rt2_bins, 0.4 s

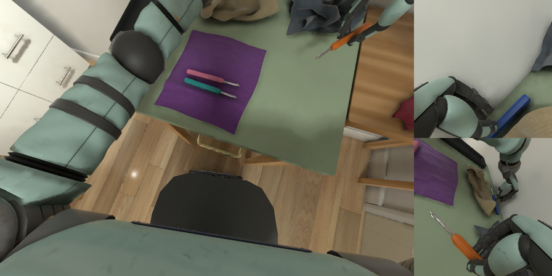R 560 -231 841, 0 0 -100, 77 64 0, 9, tips 13 27 105, 18 48 105, 4 49 105. L 782 -45 798, 18 -4 -98, -95 24 -18, 10, tips 13 -29 105, 18 -52 106, 3 -50 105. Base. Camera 272 8 1088, 19 8 -98, 12 -99 -6

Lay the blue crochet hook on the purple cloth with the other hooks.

0 128 128 128 128 128 128 255 128 128 128 128 128 128 128 128 128 129 128 123 129 135 128 189 128 128 128 128 128 128 128 127 128 128 128 128
